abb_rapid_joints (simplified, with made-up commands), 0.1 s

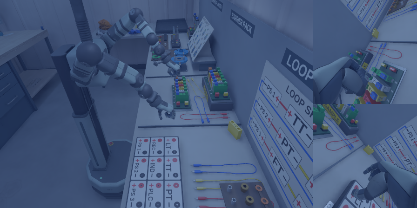R joints 148 41 4 119 19 12 -34, 495 -322 148, 0 0 -100, 100 -1 0, 34, tips 13 7 104, 13 71 105, 5 37 62, -8 33 56. L joints 128 8 50 99 39 4 -15, 547 5 198, 1 -1 -100, -95 30 -1, 0, tips 18 -37 68, 14 -40 105, 5 -37 62, -8 -34 55. Torso joints 788. Base. Camera 505 -1076 796, -7 80 -59, 100 3 -7
T_ROB_R: MoveAbsJ [147.7,41.4,4.5,118.9,18.5,12.5,-34.0], v10, fine, tool0;
T_ROB_R: g_MoveTo 33.7;
T_ROB_R: Set_thumb [12.8,7.5,104.0];
T_ROB_R: Set_index [12.8,70.6,105.1];
T_ROB_R: Set_middle [5.1,37.1,61.9];
T_ROB_R: Set_ring [-8.0,33.4,55.8];
T_ROB_L: MoveAbsJ [128.1,8.0,49.8,99.2,39.4,3.9,-15.3], v10, fine, tool0;
T_ROB_L: g_MoveTo 0.0;
T_ROB_L: Set_thumb [17.9,-36.9,67.7];
T_ROB_L: Set_index [14.4,-40.3,104.7];
T_ROB_L: Set_middle [5.2,-36.8,62.4];
T_ROB_L: Set_ring [-8.5,-34.0,55.4];
Set_torso [788.4];
Set_base [0.0,0.0,0.0];

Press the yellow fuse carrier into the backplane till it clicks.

T_ROB_R: MoveAbsJ [147.6,41.4,4.5,118.8,18.5,12.5,-34.0], v10, fine, tool0;
T_ROB_R: Set_thumb [13.1,7.4,104.0];
T_ROB_R: Set_index [12.8,70.8,105.1];
T_ROB_R: Set_middle [5.1,37.1,62.0];
T_ROB_R: Set_ring [-8.4,33.9,55.3];
T_ROB_L: MoveAbsJ [128.2,8.2,49.8,98.9,39.5,2.6,-15.6], v30, fine, tool0;
T_ROB_L: Set_thumb [18.6,-37.6,68.4];
T_ROB_L: Set_index [14.2,-40.3,104.9];
T_ROB_L: Set_middle [5.2,-36.7,62.2];
T_ROB_L: Set_ring [-8.5,-34.1,55.3];
